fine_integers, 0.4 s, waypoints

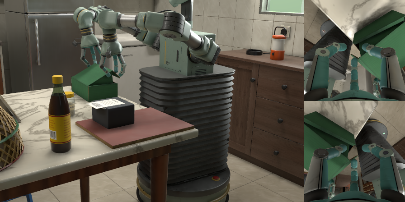R 493 -114 125, -19 11 -98, -98 -12 17, 44, tips 0 -30 147, 26 15 146, -26 15 147. L 489 121 126, -18 -12 -98, 98 -8 -17, 44, tips 0 30 146, 26 -15 147, -26 -15 147. Base. Camera 1145 1589 453, -48 -83 -27, -87 50 2
49270,-11416,12527,22912,-20562,-3261,4363,0,-2973,14673,2558,1508,14648,-2622,1461,14655,48888,12136,12646,-22511,-21090,3295,4373,0,2991,14647,2561,-1511,14660,-2592,-1500,14672,0,0,0

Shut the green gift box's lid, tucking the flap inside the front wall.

49920,-10700,13626,23045,-20659,-3035,4392,0,-2995,14655,2605,1524,14626,-2617,1547,14657,49565,11501,13678,-22624,-21188,3114,4373,0,2952,14658,2550,-1548,14689,-2591,-1539,14697,-12,0,0
